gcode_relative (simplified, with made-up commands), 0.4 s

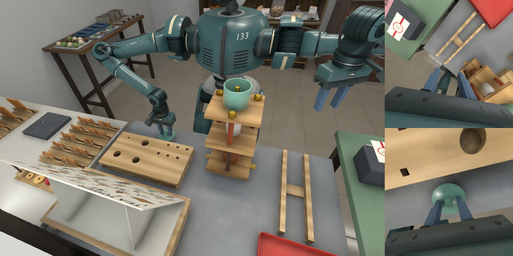R 271 -243 749, 0 0 -100, -1 -100 0, 36. L 318 335 1056, 0 0 -100, 49 -87 0, 41. Base. Camera 851 144 1418, -66 -28 -69, -32 94 -7

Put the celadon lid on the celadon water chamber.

T1 G91 G1 X-0.1 Y-0.1 Z-0.4 A0.0 B0.0 C0.0 S9.6
